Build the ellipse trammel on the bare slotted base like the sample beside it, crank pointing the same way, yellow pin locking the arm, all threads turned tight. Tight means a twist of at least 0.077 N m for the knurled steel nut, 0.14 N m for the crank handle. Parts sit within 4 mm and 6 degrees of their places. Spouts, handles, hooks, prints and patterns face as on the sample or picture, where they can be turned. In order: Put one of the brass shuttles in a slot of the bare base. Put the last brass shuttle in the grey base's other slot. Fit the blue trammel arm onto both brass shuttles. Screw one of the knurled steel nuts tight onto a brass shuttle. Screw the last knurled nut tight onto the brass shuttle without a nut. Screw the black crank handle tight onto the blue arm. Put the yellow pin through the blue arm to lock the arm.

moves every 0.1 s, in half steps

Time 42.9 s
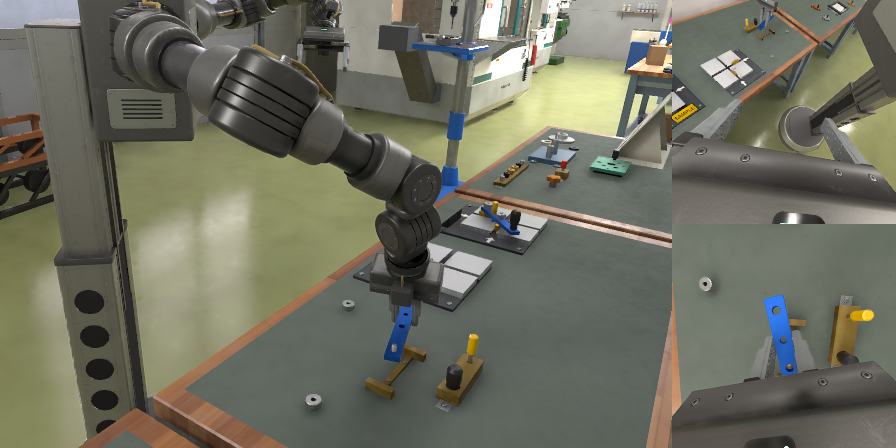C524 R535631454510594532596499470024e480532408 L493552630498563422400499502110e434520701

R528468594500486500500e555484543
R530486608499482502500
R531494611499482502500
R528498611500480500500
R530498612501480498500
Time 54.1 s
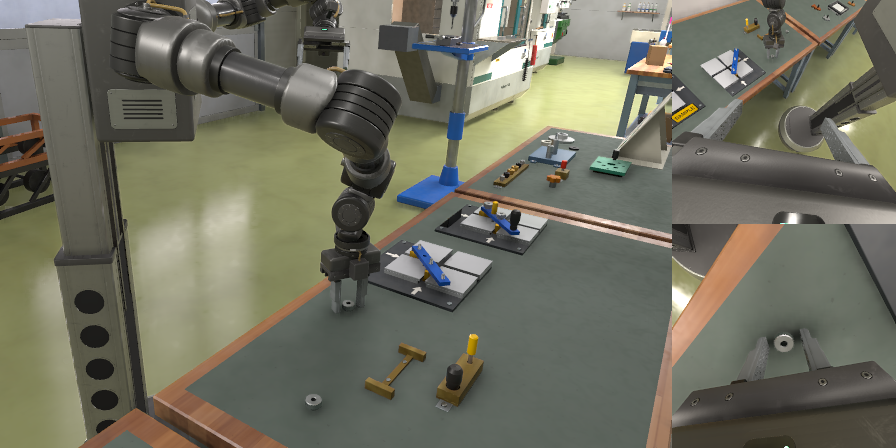C524 R512652493500600500590500543045e509543446 L494552630498563422400499502110e434521701

hold
R500500500500500500477
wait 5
R500500500500500500495
hold
hold
R498488499
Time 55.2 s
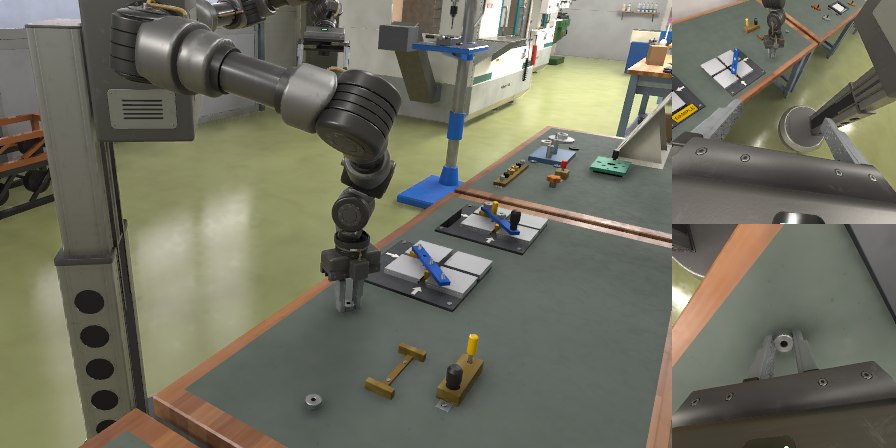C524 R512652493500600500590500543025e509543446 L494552630498563422400499502110e434521701

R500470500
R504442505
R511420512
R522414527499500497500
R537424542501500491500
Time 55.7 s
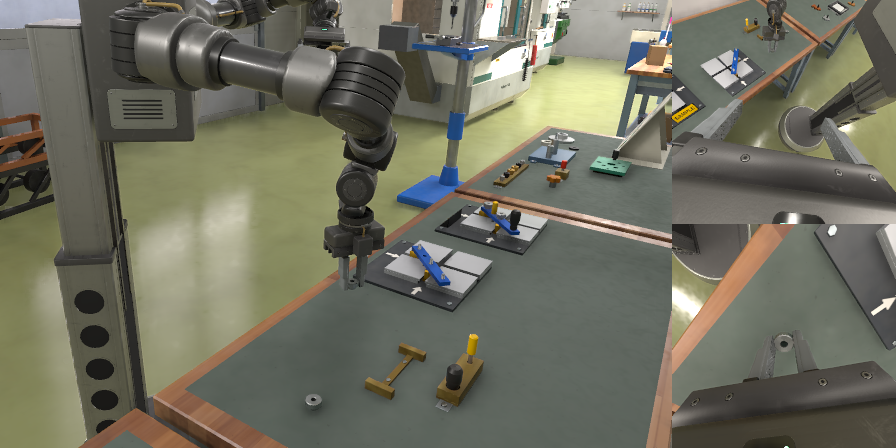C524 R514638495501600500590499543025e510533445 L494552630498563422400499502110e434521701

R551446559505500482500
R563466567509500470500
R572484576510500464500
R576492581510500464500
R577498586508500474500e520506570
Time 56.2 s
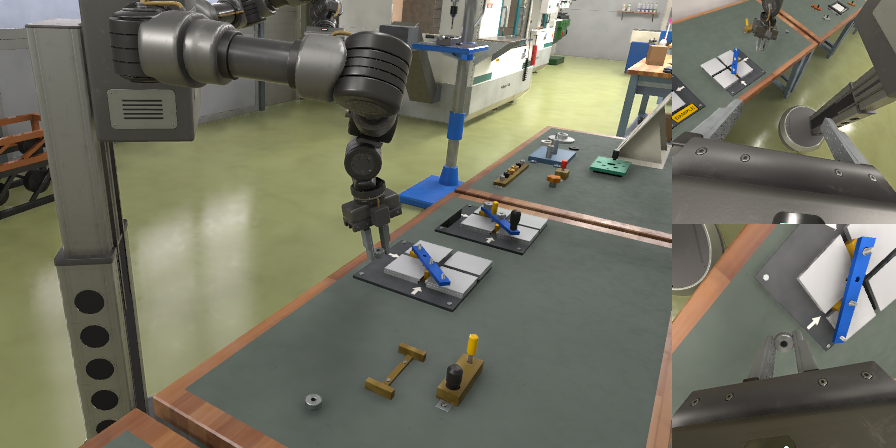C524 R529630512524597507587476542025e514530455 L494552630498563422400499502110e434521701

R576498591505500486500
R575498593499500502500
R569502586494500515500
R562506579492500526500
R555510572492500533500
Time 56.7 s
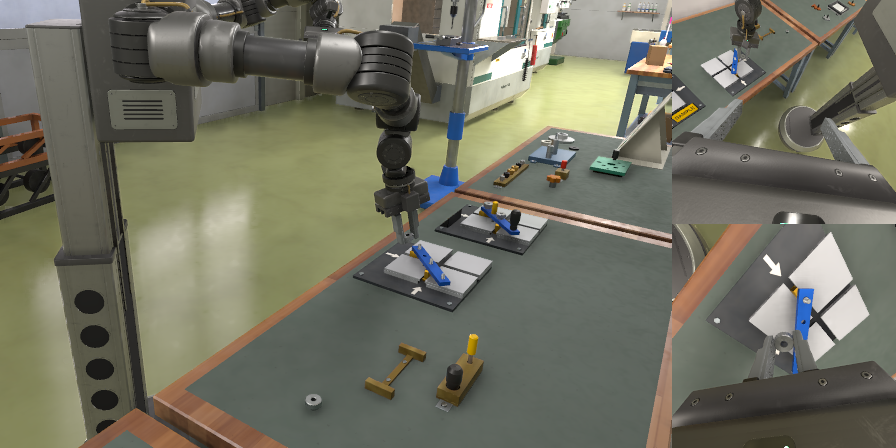C524 R547631533520598505588480543025e518531479 L494552630498563422400499502110e434521701

R546514563492500533500
R539520553494500527500
R523522533494500515500
R513520513
R504514501
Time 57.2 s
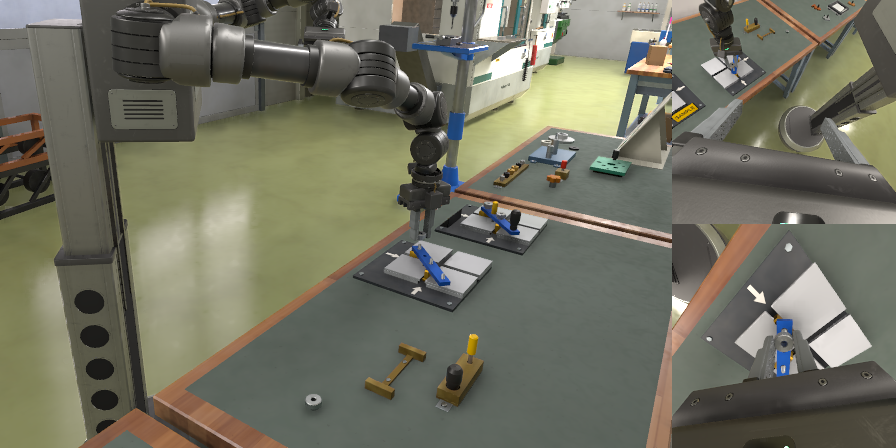C524 R554636545500600500590500544025e515538506 L494553630498563422400499502110e434521701

R502508497500502500500
hold
hold
R500500500
hold
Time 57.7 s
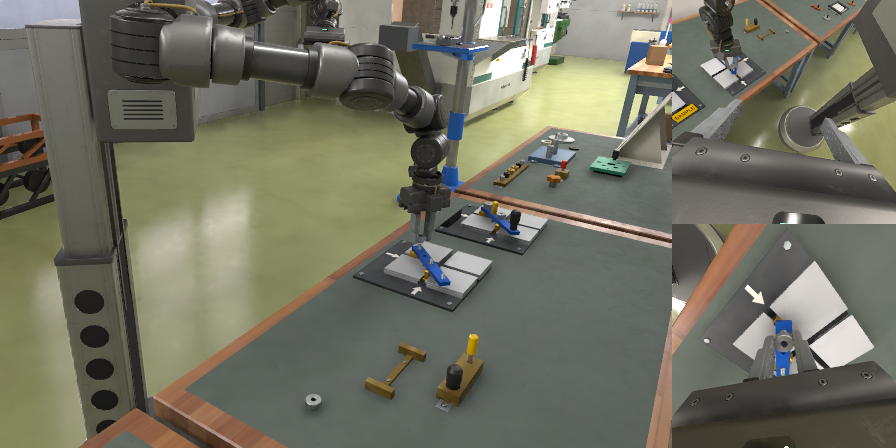C524 R555637545500600499590501543025e515539507 L494552630498563422400499502110e434521701

hold
hold
hold
R498500499
hold
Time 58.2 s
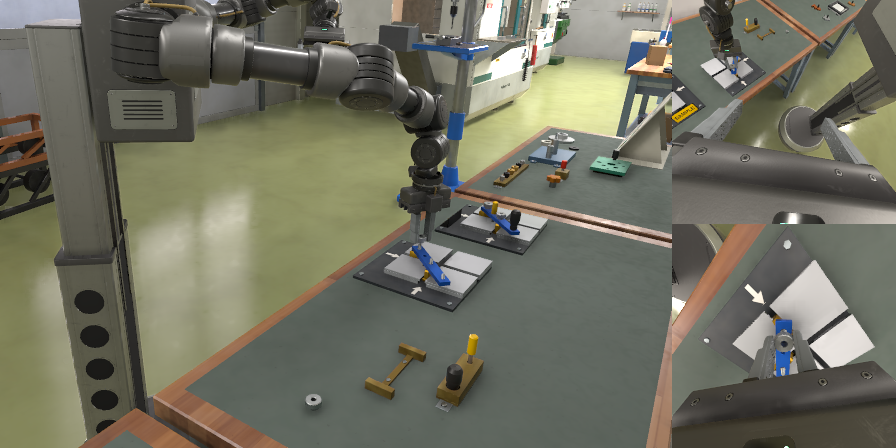C524 R555637544500600500590500543025e515539507 L494552630498563422400499502110e434521701

hold
R501498498
hold
hold
R500504500
R499508502
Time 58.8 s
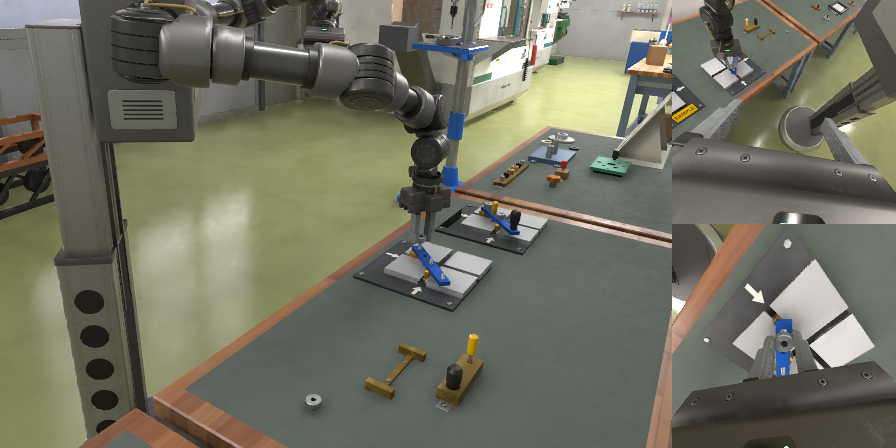C524 R555637544500600500590500543025e515539507 L494552630498563422400499502110e434521701

R497510501
R498508499
R501508498
R500508500
hold
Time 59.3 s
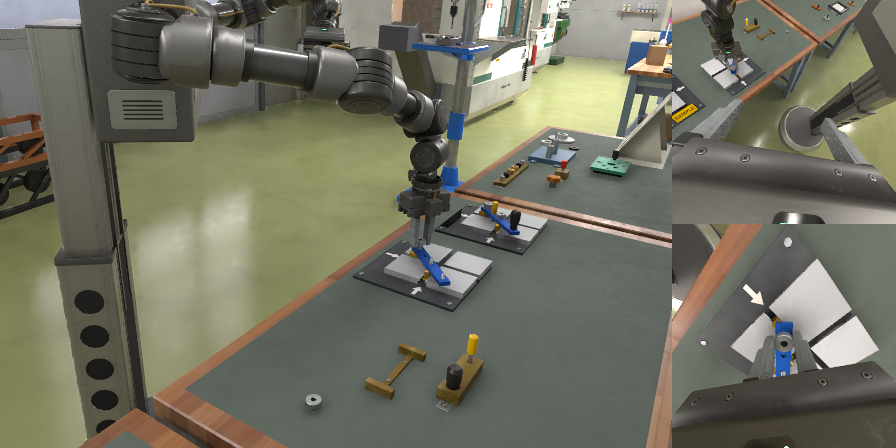C524 R555639544500600500590501543025e514541508 L494552630498563422400499502110e434521701

hold
hold
hold
R501500498500544500500
R500500500501590498500
R500500500501618498500
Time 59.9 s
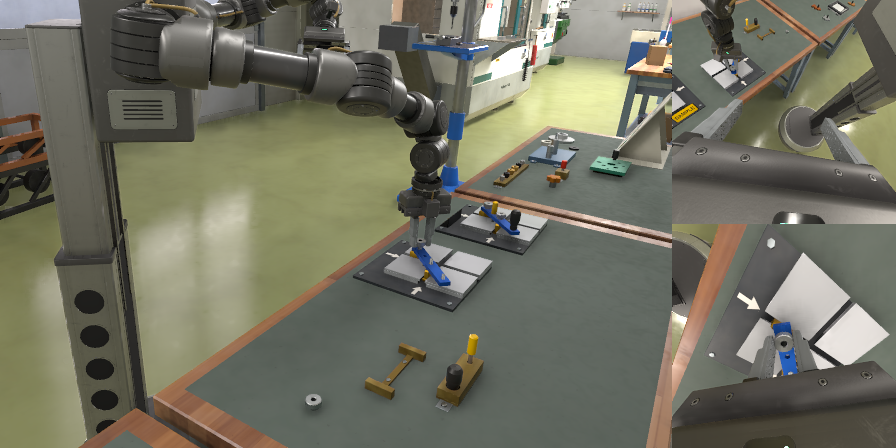C524 R555640544500600500599500516025e514543507 L494552630498563422400499502110e434521701

R500500500500620500500
R499500497502620501500
R498500499500620500500
R498498499500618500500
R500498500500618500500
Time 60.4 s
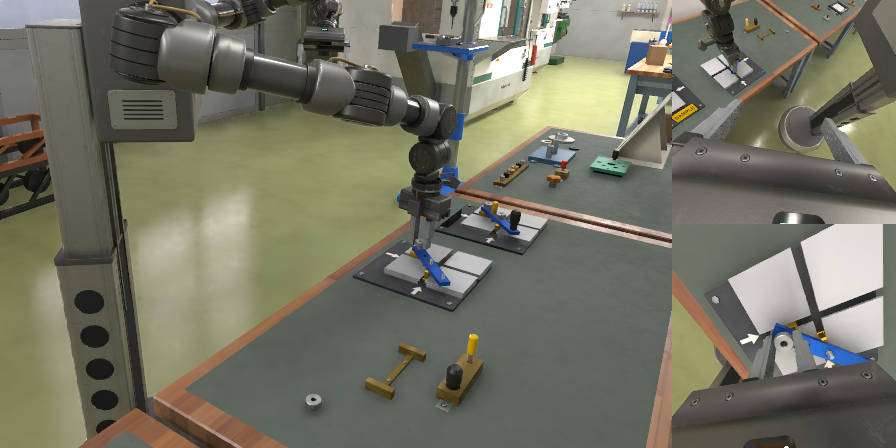C524 R555640544500600500565500424025e513548507 L494552630498563422400499502110e434521701

R500498500500620500500
R500500500500622500500
R498498499500620500500
R498500499500618500500
R500500500500620500500
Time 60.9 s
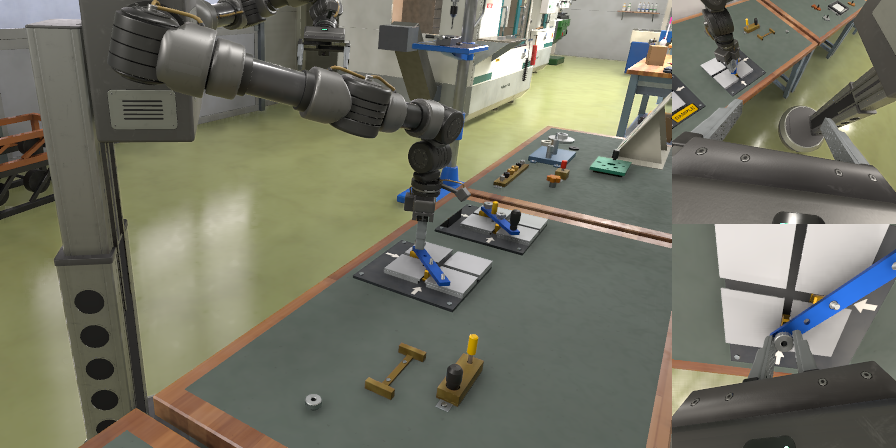C524 R555640544500600500470500405025e512552507 L494552630498563422400499502110e434521701

R500500500500622500500
R500500500500620500500
R500500500500620500500
R498500499500620500500
R498500499500618500500
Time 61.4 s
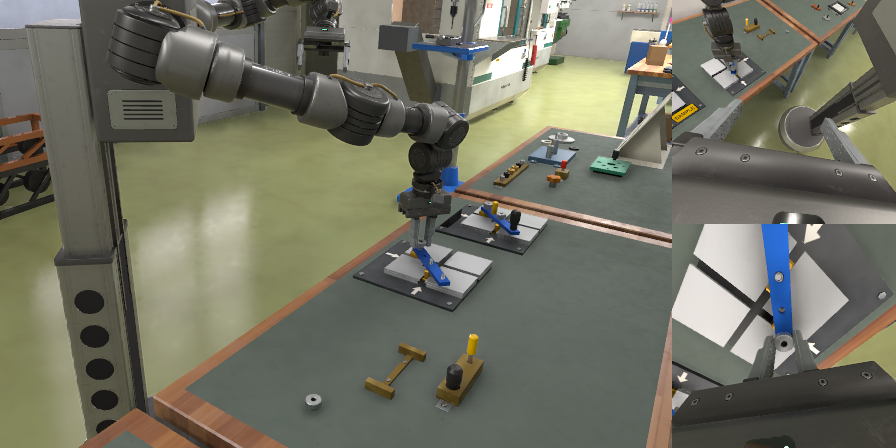C524 R555640544500600500403500477025e511555507 L494552630498563422400499502110e434521701

R500500500500620500500
R500500500500620500500
R500500500498622499500
R500500500500620500500
R498500499500620500500
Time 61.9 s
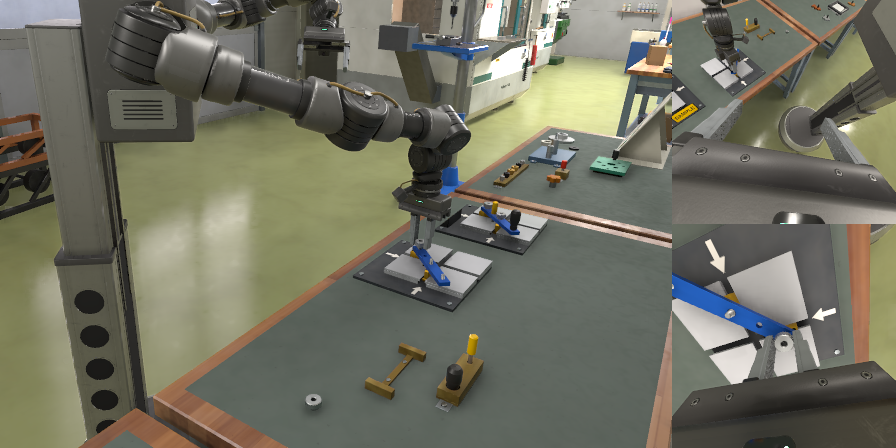C524 R555640544500600499430500571025e510557508 L494552630498563422400499502110e434521701

R498500499501620498500
R498500499501620498500
R501500498500612500500
R501500498500574500500
hold
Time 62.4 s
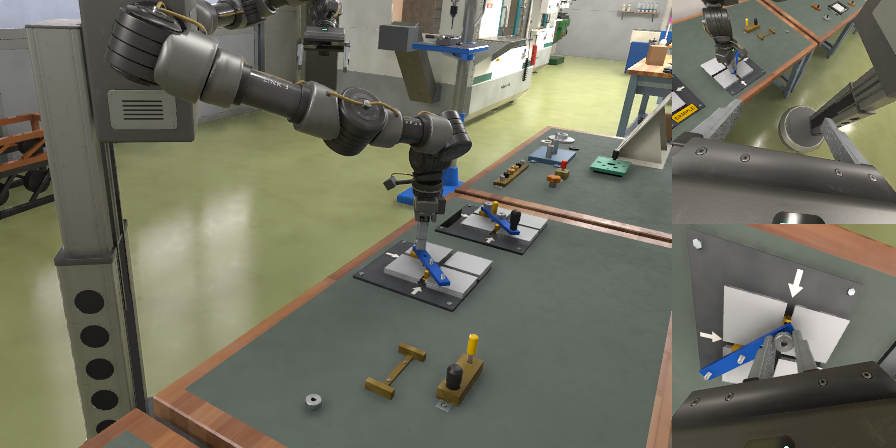C524 R555640544500600500514500599025e510559507 L494552630498563422400499502110e434521701

R498500499500506500500
hold
hold
R500500500500536500500
R500500500500572500500
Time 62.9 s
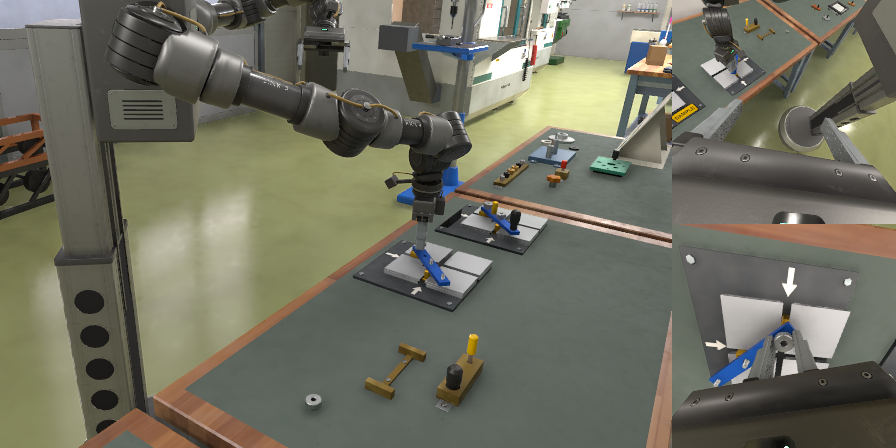C524 R555640544500600500531500595025e510560507 L494552630498563422400499502110e434521701

R500500500500594500500
R498500499500590500500
R498500499500558500500
R498500499500526500500
hold
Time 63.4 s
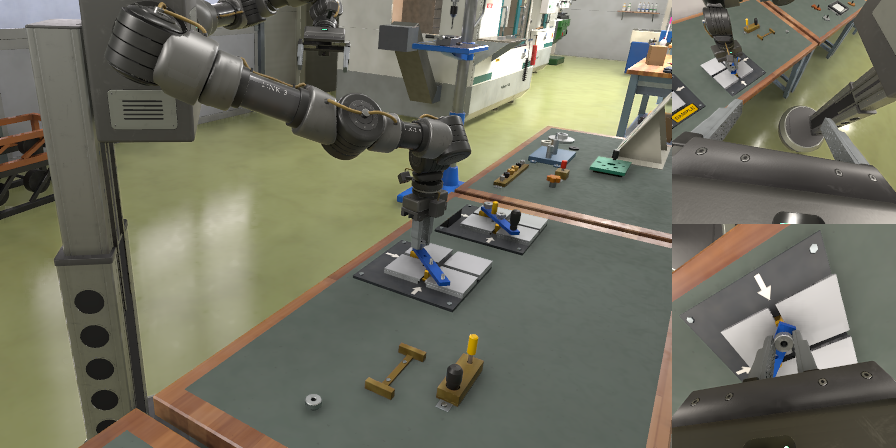C524 R555640544500600500574500568025e509561506 L494552630498563422400499502110e434521701

hold
R500500500500454500510
R500500500500410500506
R500500500500382500500
R500500500498380499500
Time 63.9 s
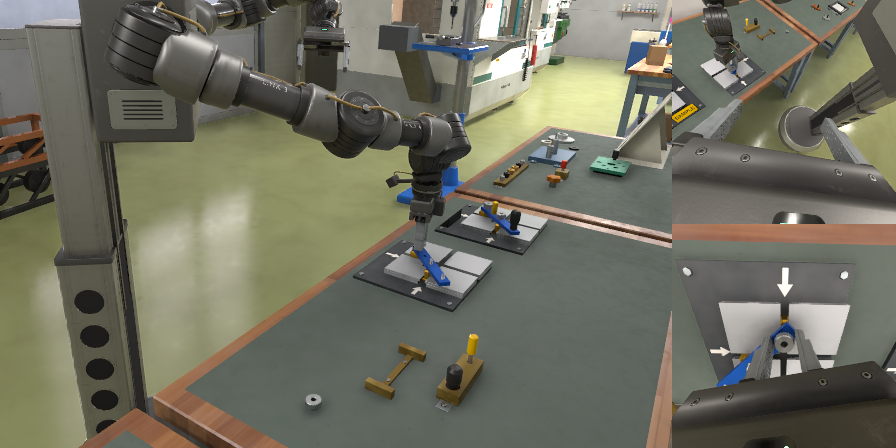C524 R555640544500600500524500597031e509560507 L494552630498563422400499502110e434521701

R500498500498380499500
R500498500500382500500
R499498497499382502500
R499500497499382502500
R500500500500382500500
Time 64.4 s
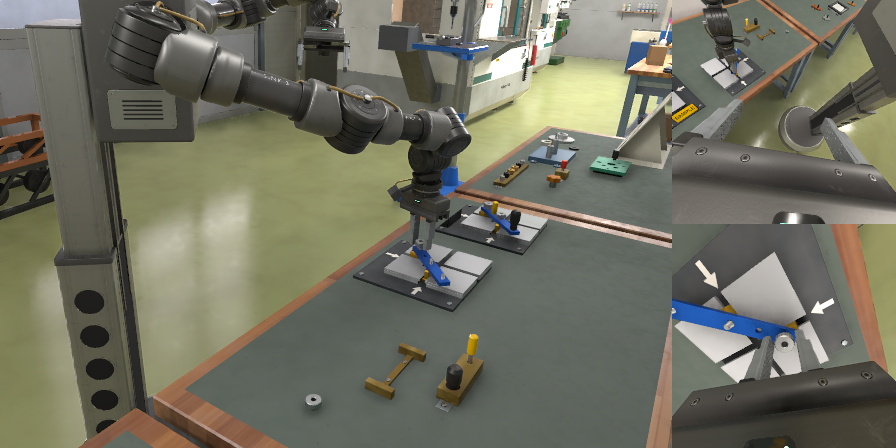C524 R555640544500600500430500572031e510558507 L494552630498563422400499502110e434521701

R500500500500380500500
R500500500500380500500
R500498500500382500500
R500498500500382500500
R500500500500382500500
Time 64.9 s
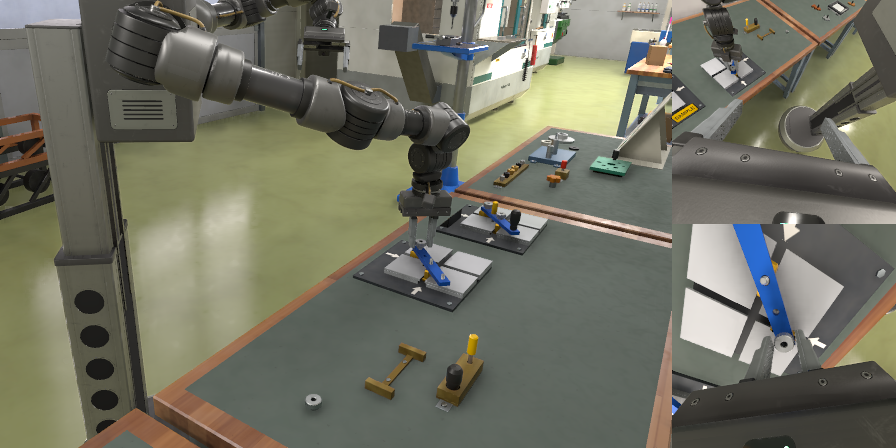C524 R555640544500600500402500478031e511556507 L494552630498563422400499502110e434521701

R500500500500380500500
R499500502500380500500
R500498500500380500500
R500500500500382500500e503480502
R500500500500382500500
